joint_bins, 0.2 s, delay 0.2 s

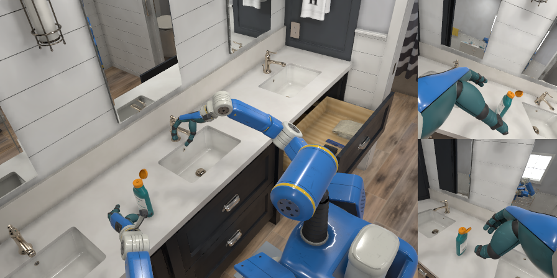R joints 83 49 -32 87 -105 77 -125, 653 -56 1269, 8 54 -84, 98 9 15, 41, tips 15 18 124, 21 74 125, 4 75 125. L joints 74 107 -62 120 88 -26 96, 582 263 1204, 40 -78 -49, -89 -45 -2, 96, tips 15 12 123, 21 -106 124, 4 -106 125. Torso joints 572. Base. Camera -198 634 2136, 55 -55 -63, -75 -66 -9

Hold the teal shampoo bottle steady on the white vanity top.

133 118 118 113 119 122 119 74 128 130 128 128 125 128 128 125 128 111 96 137 97 172 130 63 255 128 128 128 128 128 128 128 128 128 128 128 128 128
